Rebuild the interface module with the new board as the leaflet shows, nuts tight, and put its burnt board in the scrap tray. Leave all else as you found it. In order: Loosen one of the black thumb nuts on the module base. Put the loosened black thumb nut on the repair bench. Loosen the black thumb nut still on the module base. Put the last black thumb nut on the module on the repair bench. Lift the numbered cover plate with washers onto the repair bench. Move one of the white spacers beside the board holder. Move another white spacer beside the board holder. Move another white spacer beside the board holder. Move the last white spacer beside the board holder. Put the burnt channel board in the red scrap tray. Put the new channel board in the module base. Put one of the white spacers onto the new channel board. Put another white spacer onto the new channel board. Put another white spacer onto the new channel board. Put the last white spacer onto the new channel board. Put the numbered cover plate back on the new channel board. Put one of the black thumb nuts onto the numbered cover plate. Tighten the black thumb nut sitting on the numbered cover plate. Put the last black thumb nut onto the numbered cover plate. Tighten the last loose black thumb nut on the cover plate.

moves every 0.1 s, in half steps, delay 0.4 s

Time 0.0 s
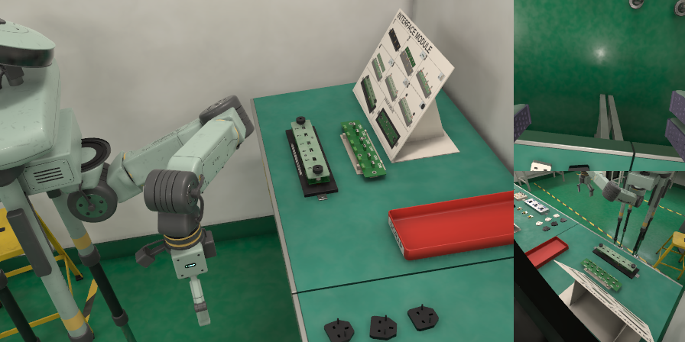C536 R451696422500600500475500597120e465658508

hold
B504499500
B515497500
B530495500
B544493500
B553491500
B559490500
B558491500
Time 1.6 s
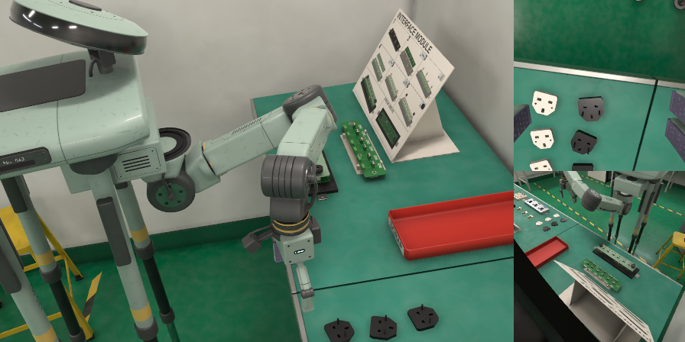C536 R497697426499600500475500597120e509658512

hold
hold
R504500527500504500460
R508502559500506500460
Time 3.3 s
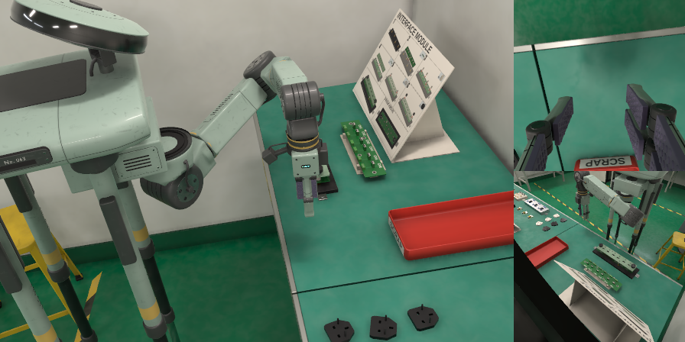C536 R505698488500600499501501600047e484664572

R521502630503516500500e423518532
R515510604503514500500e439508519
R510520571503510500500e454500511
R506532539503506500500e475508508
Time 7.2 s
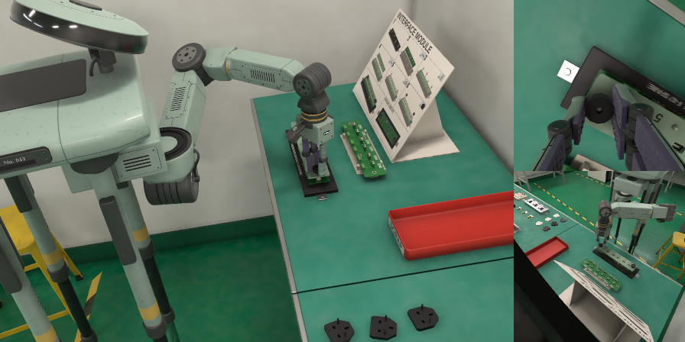C536 R514718543500600500431500573025e438663593

R500500503500380500500e502504501
R500500503500380500500e502504501
R500500503500378500500e502504501
R499500504500380500500e497494497
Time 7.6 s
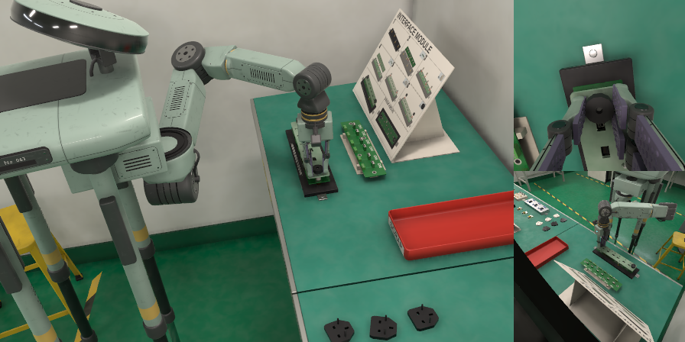C536 R514718543500600500400500493025e438663593

R497500503500380500500e497494497
R497500503500382500500e500502500
R497500503500378500500e498498499
R499500502500380500500e499504502
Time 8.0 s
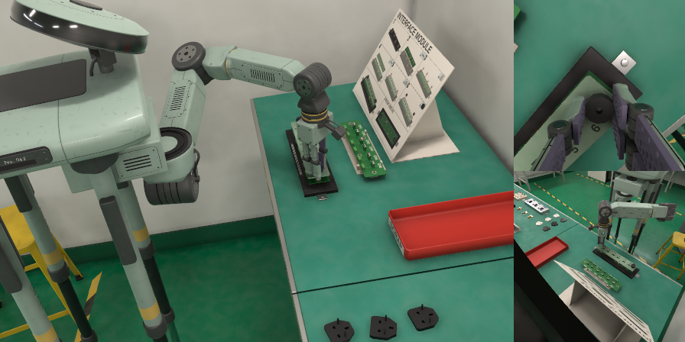C536 R514718543500600500442500418025e438663593

R499500502500380500500e497500500
R497500500500380500500e499502502
R497500500500380500500e499502502
R497500500500382500500e499502502
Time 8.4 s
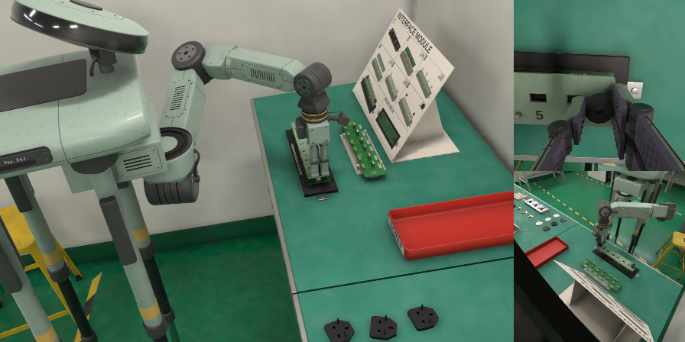C536 R514718544500600500527500404025e438662592

R497500500500382500500e500506503
R498500499500388500513e497498500
R498500499500422500500
R500500500500458500500
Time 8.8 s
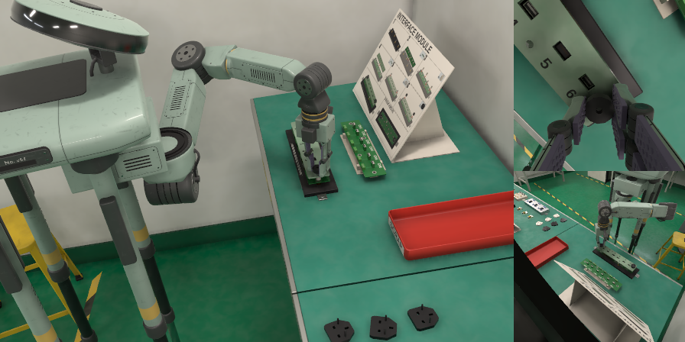C536 R514718544500600500592500461025e438662592

R500498500500484500500
hold
R500500500
hold
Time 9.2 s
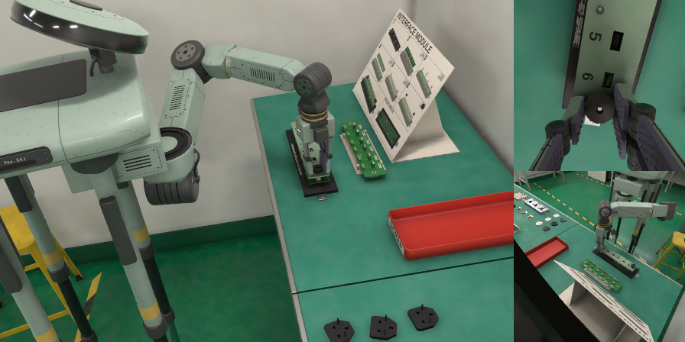C536 R513718544500600500593500536031e437661592

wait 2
R500500500500550500500
R500500500500600500500e513552519
R500500500498620499500
R500500500500622500500
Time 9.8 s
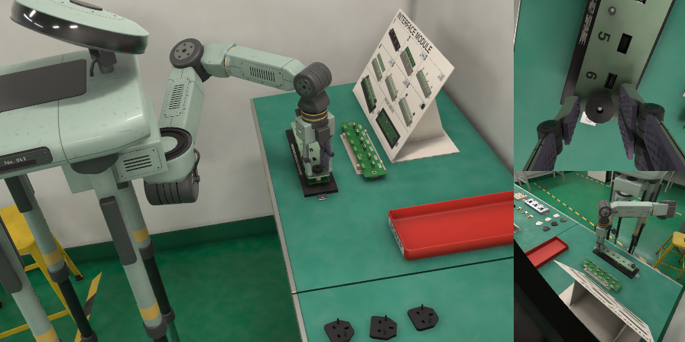C536 R514718544500600500591500542038e437660592

R500500500500620500500e509530508
R502502501500620500500e506512502
R502500501500620500500e498494499
R500500500500620500500e500500500
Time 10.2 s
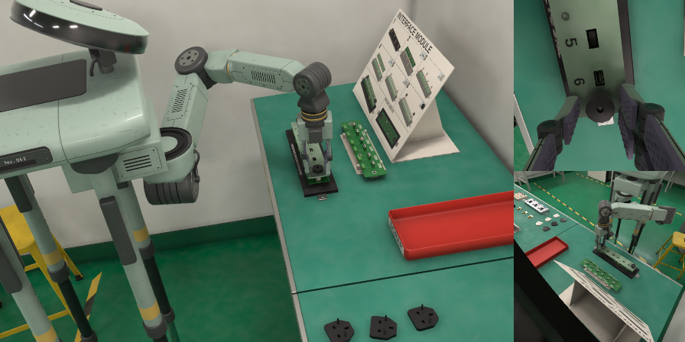C536 R514718544500600500599500485038e439669594

R500500500500622500500e501498498
R500500500500620500500e502504501
R500500500500618500500e500498500
R501500498500620500500e502504501
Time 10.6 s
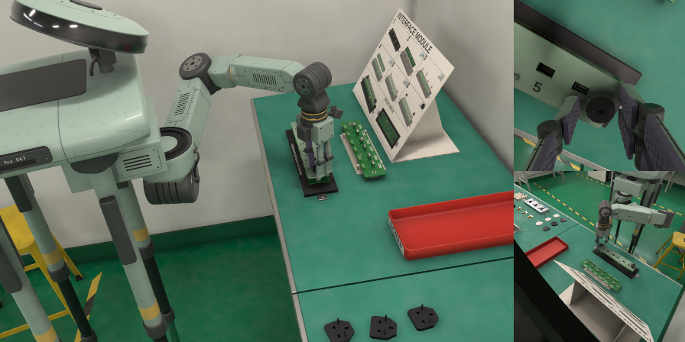C536 R514718544500600500551500414038e441672595

R500500500500622500500e500500500
R500500500500620500500e502504501
R500500500500622500500e497496500
R501500498500622500500e502504501
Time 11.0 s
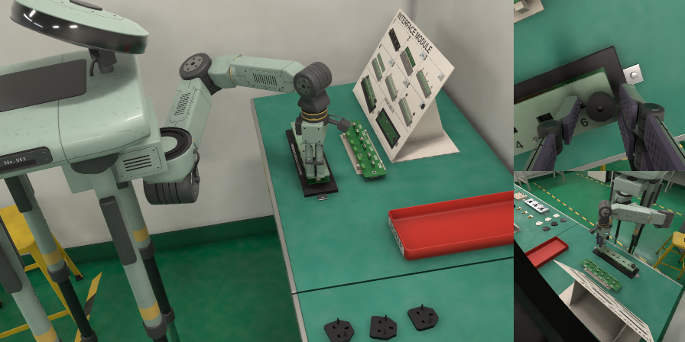C536 R514718544500600500465500407038e441672595

R500500500500620500500e496492499
R500500500500620500500e500500500
R500500500500622500500e498496499
R501500498500622500500e504508501
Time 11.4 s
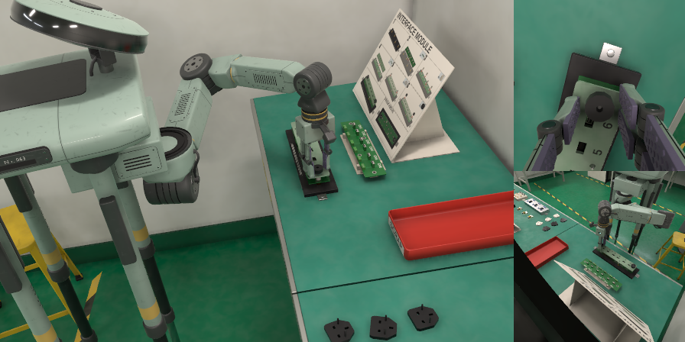C536 R514718544500600500404500470038e441672595

R500500500500622500500e498496499
R498500499500622500500e502506501
R497500500500622500500e498496499
R500500500500614500482e502506501
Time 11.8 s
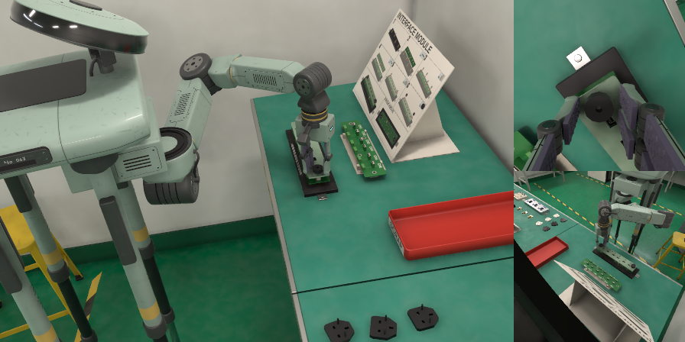C536 R514718544500600500417500555038e441672595

R500500500500578500500
hold
R500500500500466500500
R502500501502410501500
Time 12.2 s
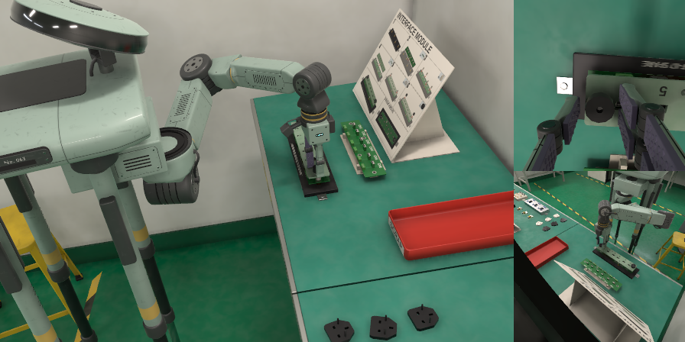C536 R514718543500600500492500600038e441673595

R502500501502384501500e485446487
R500500503500380500500
R500500503500378500490
R500500503500378500500e492478494
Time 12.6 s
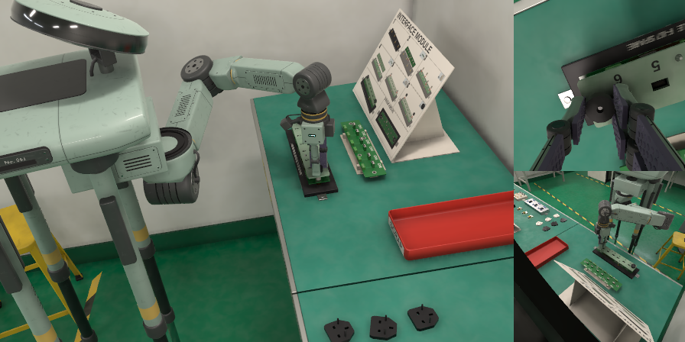C536 R514718543500600500516500599026e441674596

R499500502500378500500e498496499
R499500502500378500500e500500500
R499500502500378500500e500502500
R499500502500380500500e498496499
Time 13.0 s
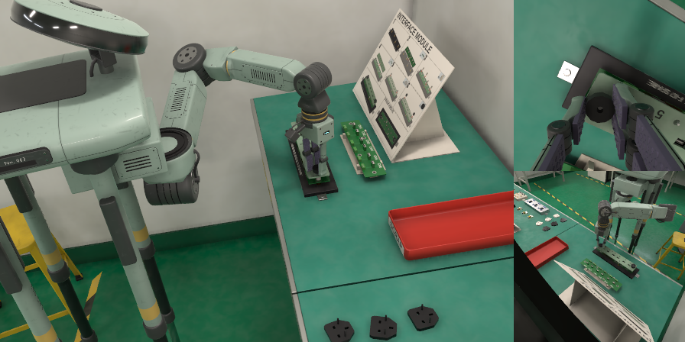C536 R514718543500600500435500576026e438663593

R499500502500380500500e500502500
R499500502500380500500e500500500
R499500502500378500500e500502500
R499500502500380500500e502504501
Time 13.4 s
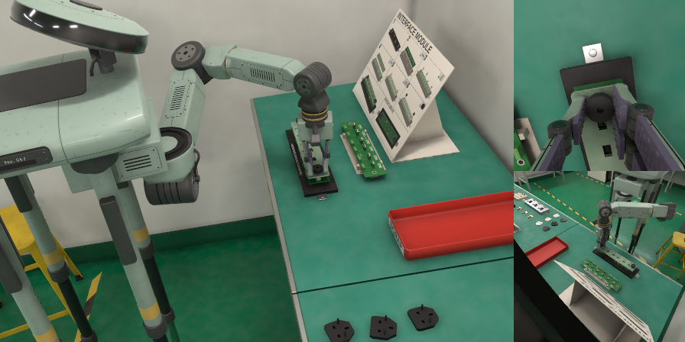C536 R514718544500600500400500496025e438662593

R499500502500380500500e498498499
R499500502500380500500e500502500
R499500502500380500500e498498499
R499500502500376500500e502502501
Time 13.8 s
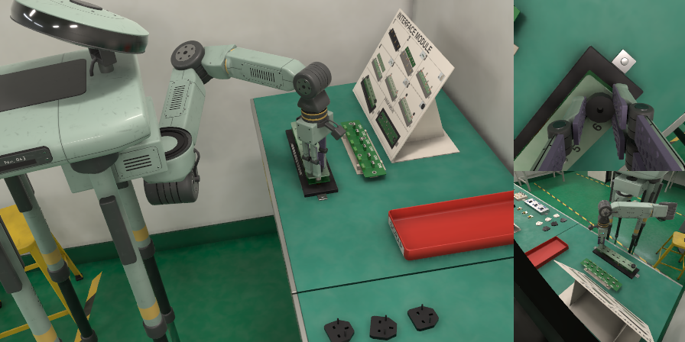C536 R514718544500600500441500420025e438662592

R500500500500378500500e502502501
R500500500500380500500e498496499
R500500500500378500500e499504502
R500500500500378500500e497498500
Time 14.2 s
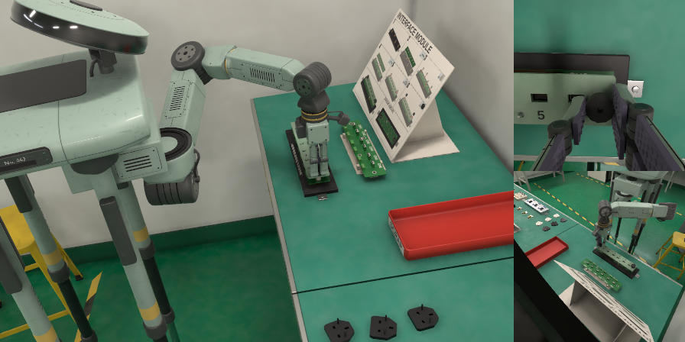C536 R514718544500600500525500403025e438662592

R500500500500380500500e497502503
R500500500500384500513e497492497
R500500500500418500500
R500500500500456500500
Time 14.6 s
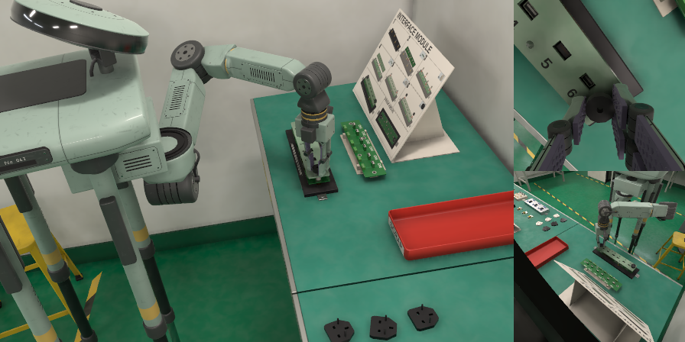C536 R513718544500600500592500460025e438662592

R500500500500484500500
hold
hold
hold
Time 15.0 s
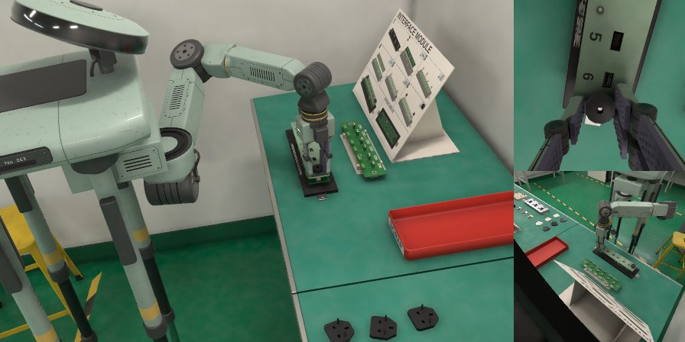C536 R513718544500600500594500535033e437660592

hold
R500500500500550500500
R500500500500600500500
R500500500500622500500e517558520
R500500500500622500500
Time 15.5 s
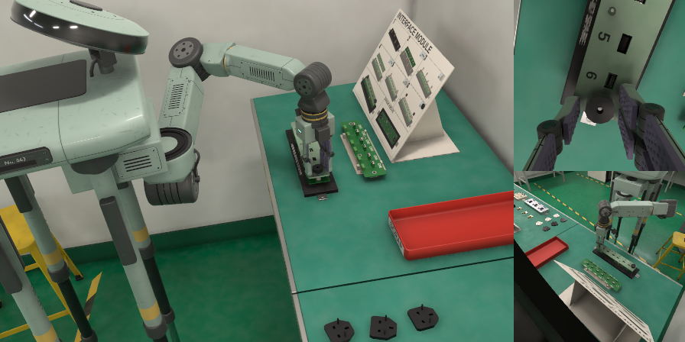C536 R513718544500600500591500542038e437659591

R502500501500622500500
R502500501500620500500e505516504
R500500500500620500500e502506501
R500500500500620500500e498496499
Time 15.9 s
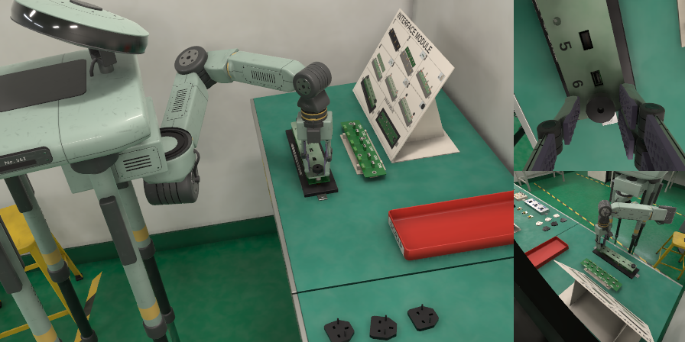C536 R513718544500600500597500474038e439667594

R501500498500620500500e498494499
R500500500500620500500e498494499
R500500500500622500500e500500500
R500500500500620500500e503502500
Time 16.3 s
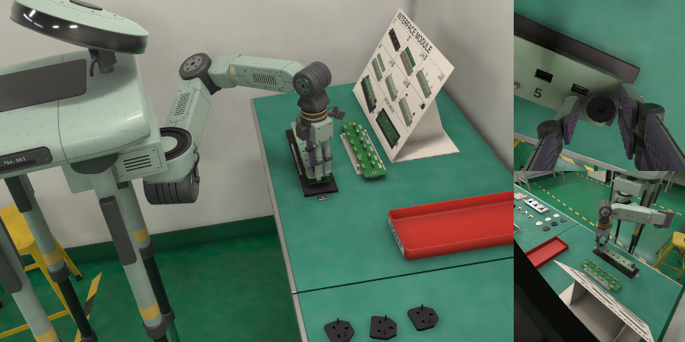C536 R513718544500600500540500408038e441672595

R501500498500622500500e502502501
R500500500500620500500e499502502
R500500500500622500500e500502500
R500500500500620500500e500502500
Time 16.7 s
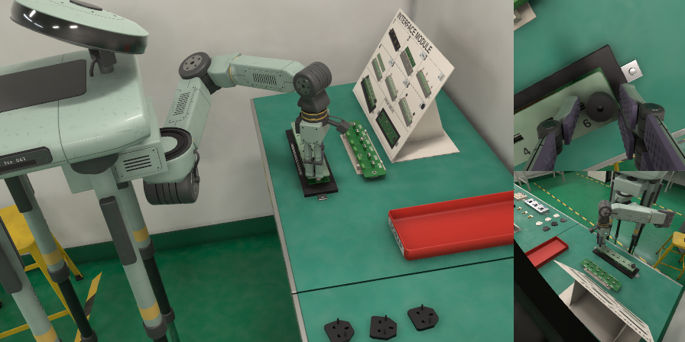C536 R514718544500600500454500411038e441672595

R501500498500620500500e502502501
R500500500500618500500e499502502
R500500500500620500500e497490497
R500500500500620500500e500500500
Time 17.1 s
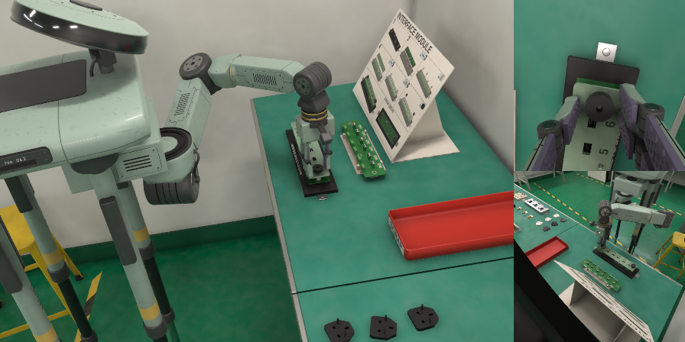C536 R514718544500600500402500481038e441672595

R500500500500622500500e501498498
R500500500500620500500e503504500
R498500499500620500500e503504500
R498500499500616500482e503504500
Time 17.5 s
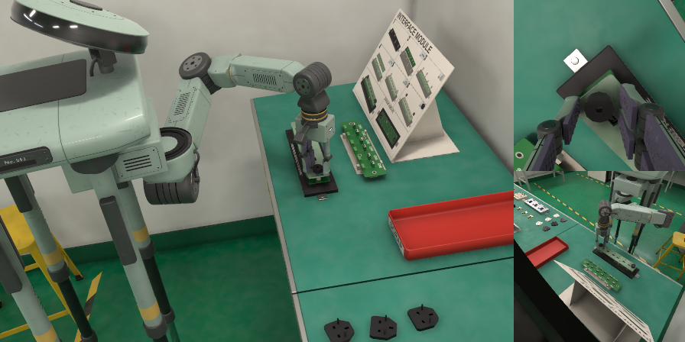C536 R514718544500600500424500565038e441672595

R500500500500582500500
hold
R500500500502466501500
R500500500502410501500e486456491
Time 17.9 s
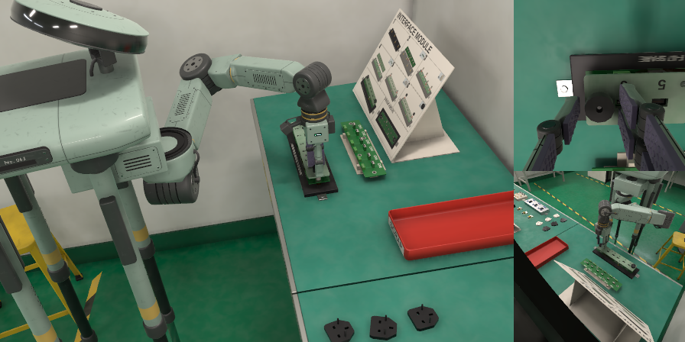C536 R514718543500600500502500600038e441673595

R499500502500384500500
R499500502500378500500
R500500500500378500490e489470491
R500500500500378500500e494482495
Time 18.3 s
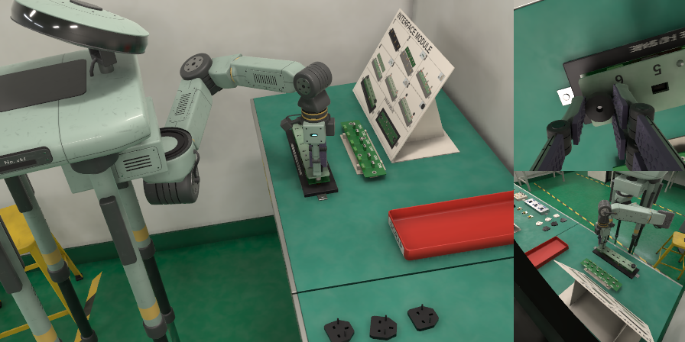C536 R514718543500600500507500600026e441673595

R500500500500378500500e500498500
R500500500500380500500e500500500
R500500500500380500500e500502500
R500500500500376500500e497494497
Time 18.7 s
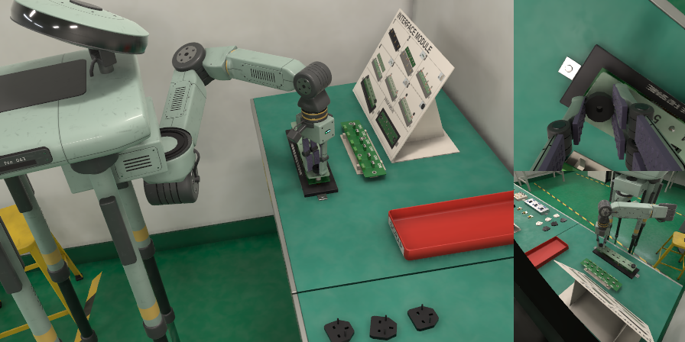C536 R514718544500600500427500568025e438663593

R500500500500380500500e498496499
R500500500500378500500e500500500
R500500500500382500500e498496499
R500500500500380500500e500504503
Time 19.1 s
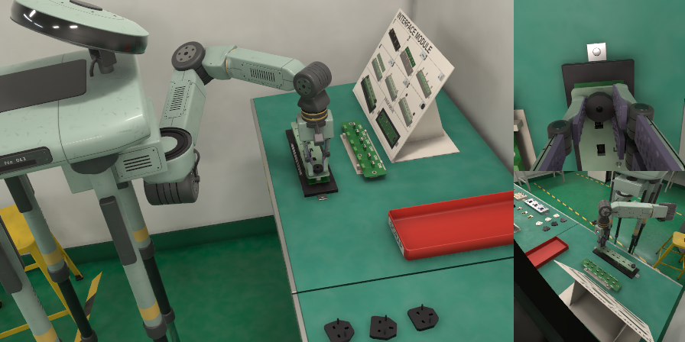C536 R514718544500600500401500486025e438663593

R499500502500376500500e502508504
R499500502500382500500e499504502
R499500502500378500500e497494497
R500500500500380500500e497492497
